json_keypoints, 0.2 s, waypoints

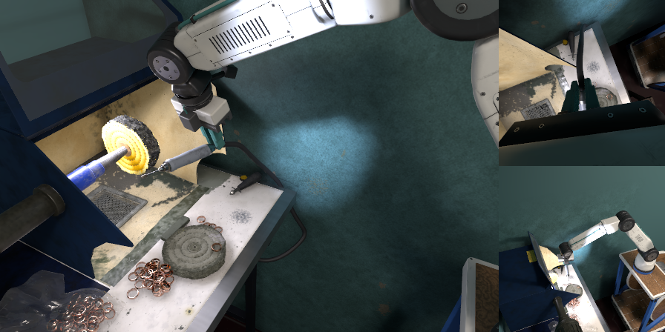R 885 -165 222, -7 -34 -94, -98 20 0, 12. Camera 514 397 629, 37 -73 -58, -89 -46 0
{"arm": {"points": [893.5, -124.2, 334.8, 900.6, -168.5, 222.4, 869.1, -162.1, 222.5]}}

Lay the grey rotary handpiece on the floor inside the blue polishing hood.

{"arm": {"points": [887.8, -94.8, 322.2, 888.8, -132.5, 207.4, 862.0, -122.5, 207.5]}}
